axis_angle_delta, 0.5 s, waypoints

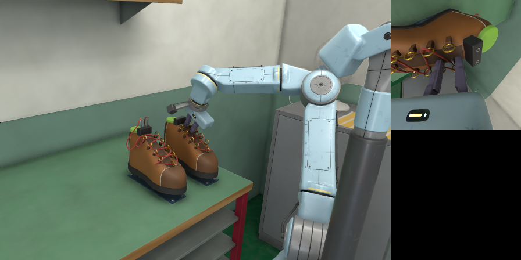R 569 -59 175, 48 -10 -87, 88 1 48, 24. Base. Camera -193 708 563, 64 -68 -36, -71 -70 5

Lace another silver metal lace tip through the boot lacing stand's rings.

position: -0.1 0.0 0.0; rotation: 0.57 -0.06 0.82 0.4; gripper: 0.1
base: 0.0 0.0 0.0
